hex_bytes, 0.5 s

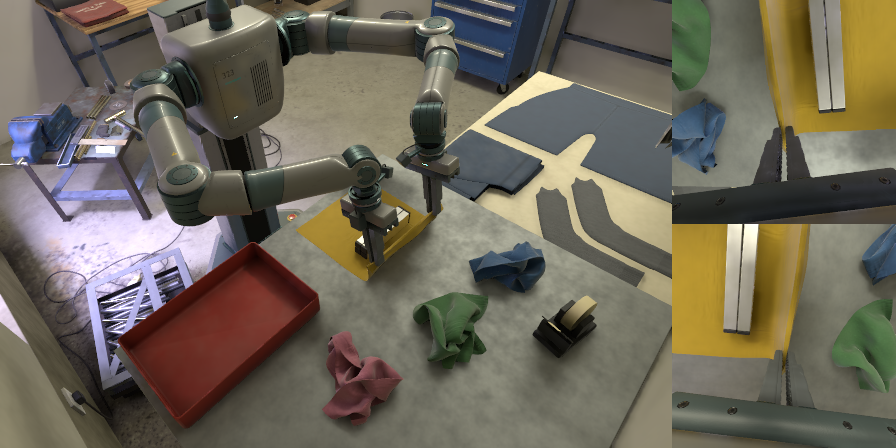R 55 808 634, 13 98 -14, 69 -19 -70, 7. L 215 808 793, 14 98 -13, -69 19 70, 7. Base. Camera 887, -4 73 68, 100 5 0

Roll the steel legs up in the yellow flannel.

7FF5806A54B97FE7FFF457F9A7E6AAB4A7FC7FBF4B800800800
